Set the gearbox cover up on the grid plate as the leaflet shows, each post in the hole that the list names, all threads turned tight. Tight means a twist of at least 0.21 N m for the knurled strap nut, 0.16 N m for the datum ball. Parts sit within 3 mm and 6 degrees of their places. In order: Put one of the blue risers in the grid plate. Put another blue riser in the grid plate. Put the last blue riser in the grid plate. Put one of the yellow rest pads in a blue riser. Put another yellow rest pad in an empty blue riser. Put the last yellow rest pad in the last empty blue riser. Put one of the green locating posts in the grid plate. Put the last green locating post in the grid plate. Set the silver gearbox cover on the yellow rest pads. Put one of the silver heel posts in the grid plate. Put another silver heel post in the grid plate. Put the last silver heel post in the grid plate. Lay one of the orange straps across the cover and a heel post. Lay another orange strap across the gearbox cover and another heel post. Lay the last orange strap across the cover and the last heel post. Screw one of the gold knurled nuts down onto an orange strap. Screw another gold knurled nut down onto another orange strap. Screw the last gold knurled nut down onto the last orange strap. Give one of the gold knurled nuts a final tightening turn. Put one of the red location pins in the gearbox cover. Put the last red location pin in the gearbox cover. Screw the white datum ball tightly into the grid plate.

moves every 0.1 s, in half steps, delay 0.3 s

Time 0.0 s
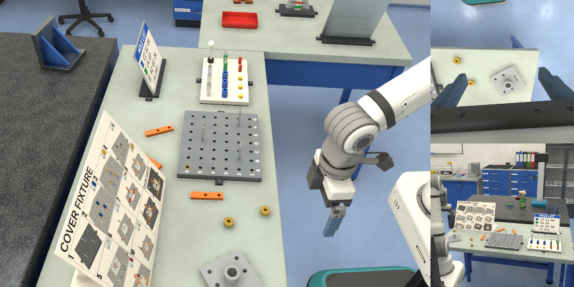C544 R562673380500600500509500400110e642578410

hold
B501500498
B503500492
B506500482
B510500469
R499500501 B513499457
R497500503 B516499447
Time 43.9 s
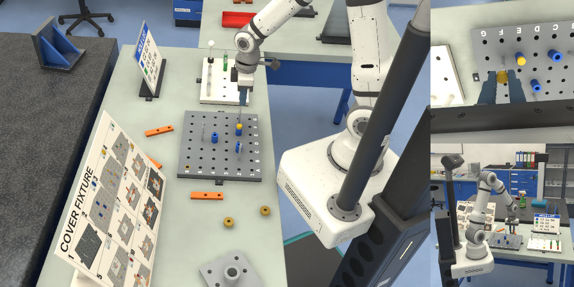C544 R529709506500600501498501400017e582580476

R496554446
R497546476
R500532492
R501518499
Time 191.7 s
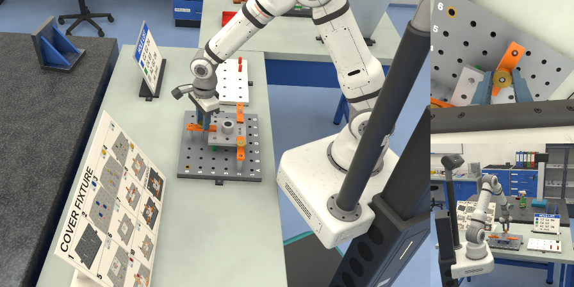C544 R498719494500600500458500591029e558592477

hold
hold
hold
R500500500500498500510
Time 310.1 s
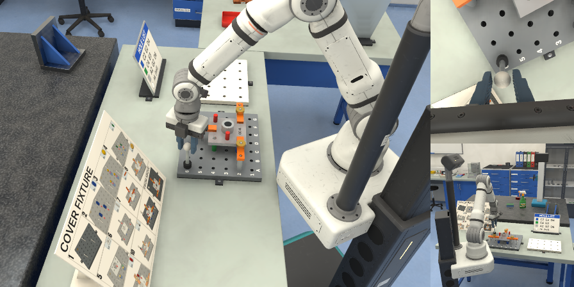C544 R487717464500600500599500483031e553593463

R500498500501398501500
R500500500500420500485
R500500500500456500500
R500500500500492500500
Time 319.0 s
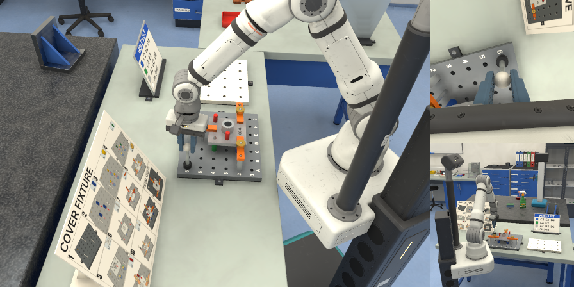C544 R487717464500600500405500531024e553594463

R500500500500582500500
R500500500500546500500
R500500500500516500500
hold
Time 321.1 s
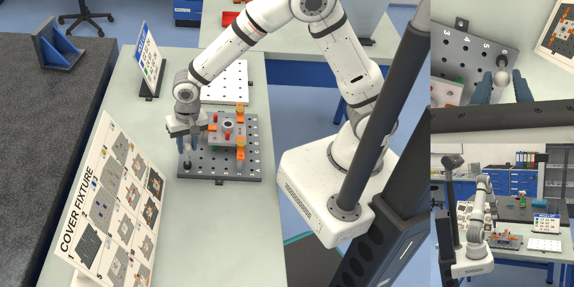C544 R487717464500600500412500452031e553594463

R500500500501384501500
R501498499500384500500
R500500500501384499500
R499500501501388499500
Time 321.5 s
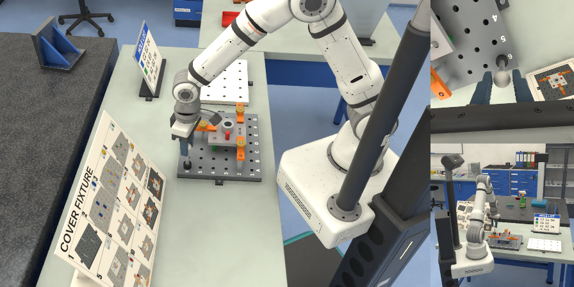C544 R487717464499600500479500402031e553594463

R500500500500404500500
R500498500500426500481
R503500500500460500500
R500500500500492500500
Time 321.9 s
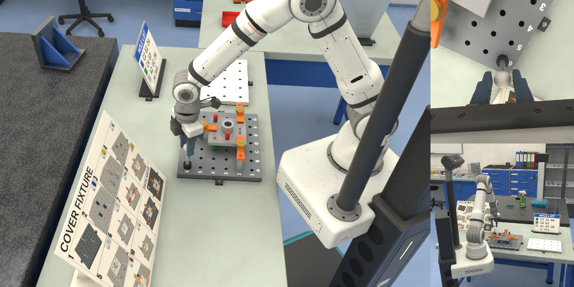C544 R487717464500600500559500419031e553594463

R500500500500526500500
R500500500500554500500
R500500500500580500500
R500500500500600500500
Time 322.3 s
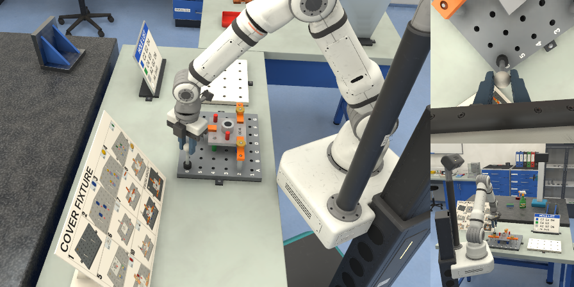C544 R487717464500600500582500443024e553593463

R500500500500610500500
R500500500500612500500
R500500500500612500500
R500500500500612500500
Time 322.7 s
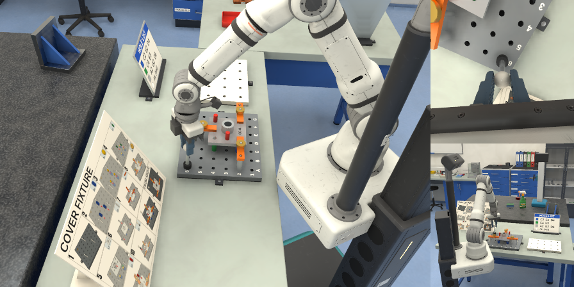C544 R487717464500600500541500409024e553594463

R500500500500612500500
R500500500500612500500
R500500500500610500500
R500500500500608500500
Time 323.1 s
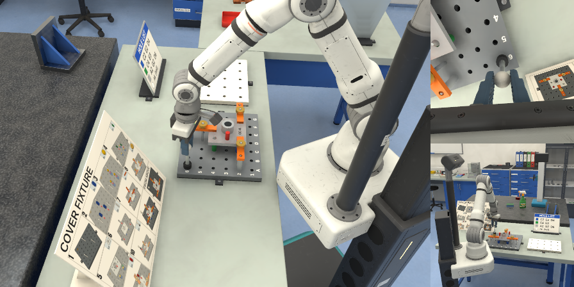C544 R487717464500600500451500413024e553594463

R499500499500594500500
R499500499500576500500
R499500499500564500500
R499500499500558500500
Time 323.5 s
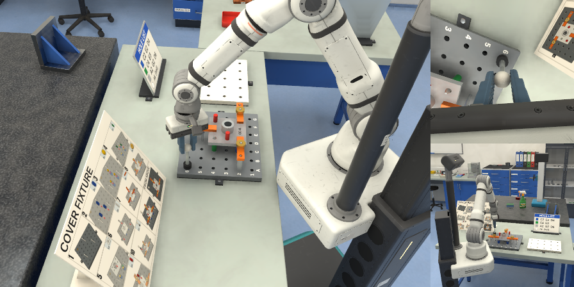C544 R487717464500600500403500474024e553594463

R499500499500554500500
R499500499500554500500
R499500499501554501500
R499500501500556503500
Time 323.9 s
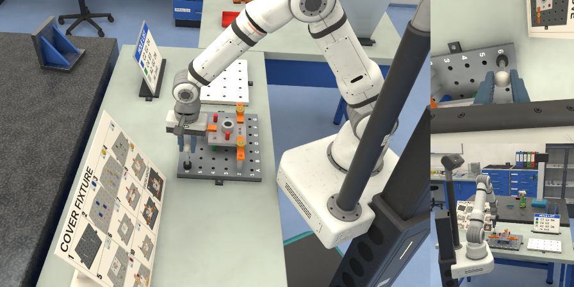C544 R487717464500600500401500515024e553594463

R500500500499556501500
R500500500500552500500
R500500500500534500500
hold
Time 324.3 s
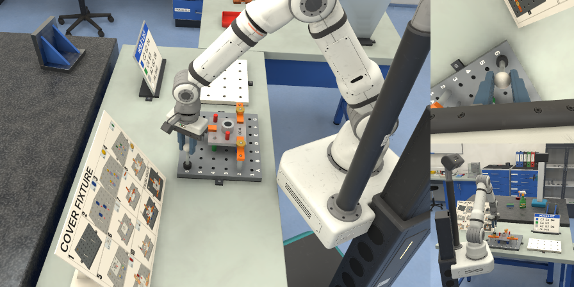C544 R487718464499600500417500556024e553593463

hold
R500500500500500500510
hold
hold
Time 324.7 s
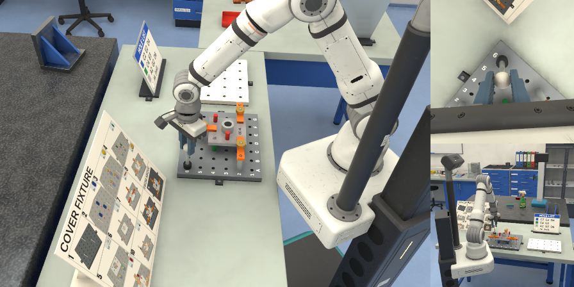C544 R487718464499600500430500571024e553593463

hold
R500496500500502500526
R500482500
R501462501500500500500
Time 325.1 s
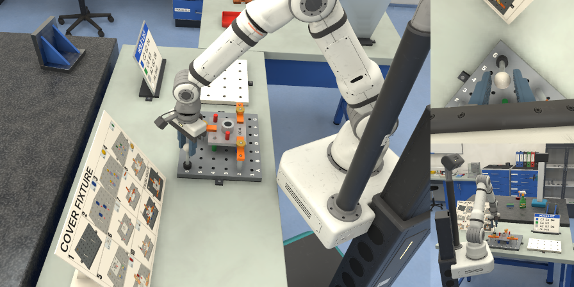C544 R487718464499600500430500571034e553593463

R506432500
R513408499
R535406500
R558420498
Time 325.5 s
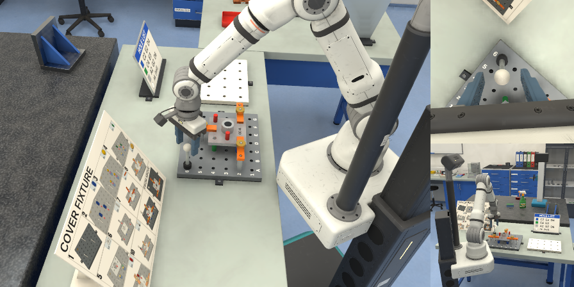C544 R487712464499600500430500571060e558590463

R575444499
R578466499
R564484501
R544492500
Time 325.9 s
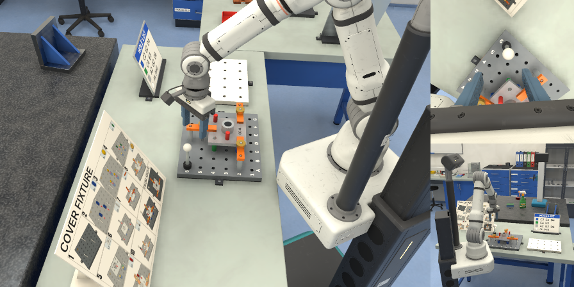C544 R494695464499600500430499571060e571583462

R526496498
R514498498
hold
R501500501
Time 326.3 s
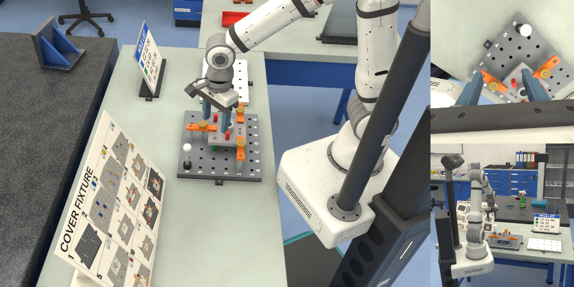C544 R508690464499600500430499571060e585578462

hold
hold
hold
hold
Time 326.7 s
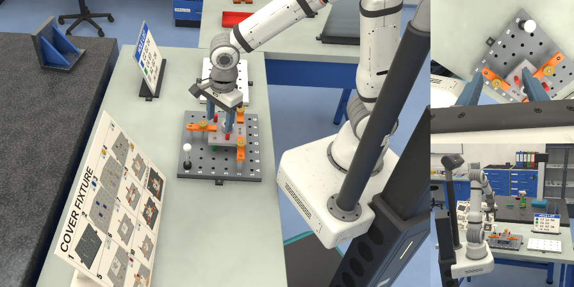C544 R510690463499600500430500571060e586578462

hold
hold
hold
hold
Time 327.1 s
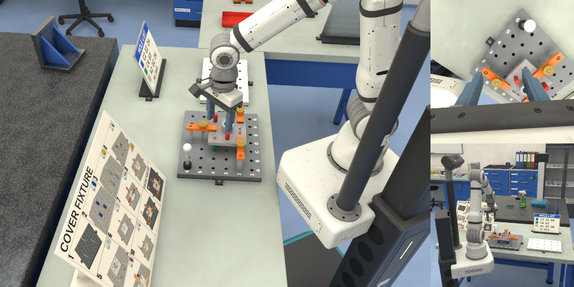C544 R510690463499600500430500571060e586578462

hold
hold
hold
hold
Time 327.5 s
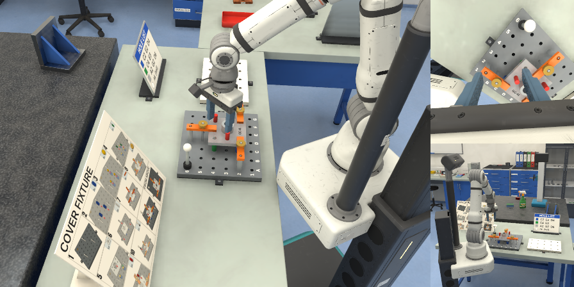C544 R510690463499600500430500571060e586578462

done
